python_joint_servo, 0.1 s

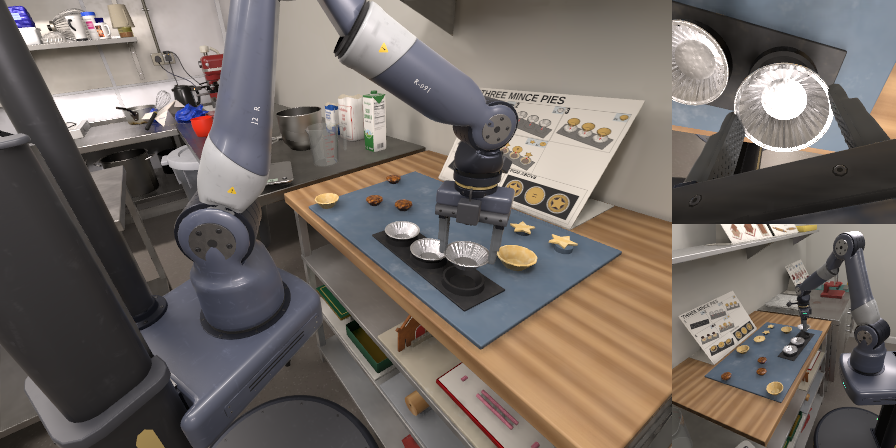R joints 49 30 96 0 54 -53, 326 -311 89, 0 0 -100, 7 -100 0, 72. Torso joints 517. Base. Camera -183 -424 437, 68 54 -49, 58 -81 -9
arm.servo_j([0.862, 0.518, 1.680, -0.002, 0.942, -0.930])
arm.gripper.move(0.072)
torso.move(0.517)
base.move(0.000, 0.000, 0.000)

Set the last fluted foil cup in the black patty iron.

arm.servo_j([0.863, 0.544, 1.696, -0.002, 0.902, -0.931])
arm.gripper.move(0.071)
